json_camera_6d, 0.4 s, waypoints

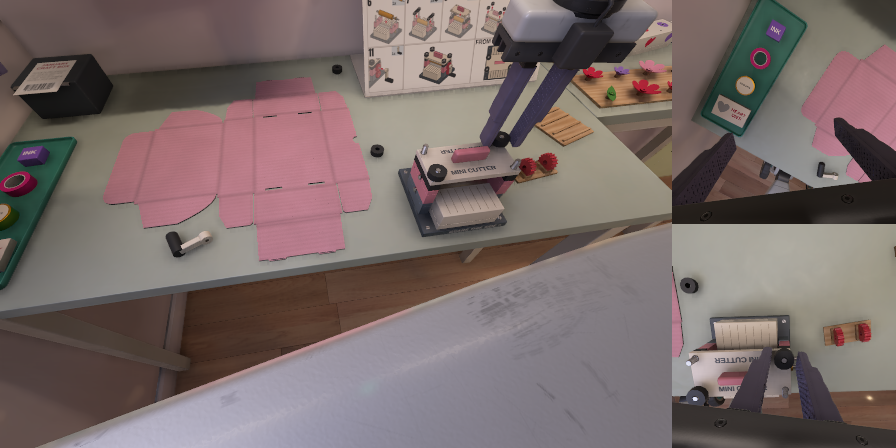R 248 -132 423, 0 54 84, 100 1 -1, 32. L -443 -143 298, 0 54 84, 65 -64 41, 128. Base. Head -19 57. Camera 390, 0 -54 -84
{"right": {"position": [0.248, -0.132, 0.423], "rotation": [0.018, -0.840, 0.542, 1.000, 0.014, -0.011], "gripper": 0.032}, "left": {"position": [-0.443, -0.143, 0.298], "rotation": [-0.759, -0.546, 0.355, 0.651, -0.637, 0.413], "gripper": 0.128}, "base": [0.000, 0.000, 0.000], "head": [-0.340, 0.995]}

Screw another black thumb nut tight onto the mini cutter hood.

{"right": {"position": [0.248, -0.131, 0.423], "rotation": [-0.811, -0.491, 0.318, 0.585, -0.682, 0.439], "gripper": 0.032}, "left": {"position": [-0.443, -0.143, 0.298], "rotation": [-0.759, -0.545, 0.355, 0.651, -0.637, 0.413], "gripper": 0.128}, "base": [0.000, 0.000, 0.000], "head": [-0.339, 0.994]}
